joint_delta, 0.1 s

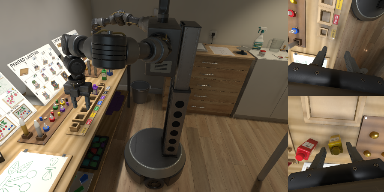R joints 97 41 -127 51 -67 24 -91, 601 -536 74, -1 0 -100, -23 97 0, 58. L joints 124 64 -126 120 -79 10 49, 416 442 174, 0 0 -100, -100 6 0, 50. Torso joints 729. Base. Camera 118 1092 668, 1 -84 -54, -100 -5 5

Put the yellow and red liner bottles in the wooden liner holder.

R478495503487515499505466 B500500500
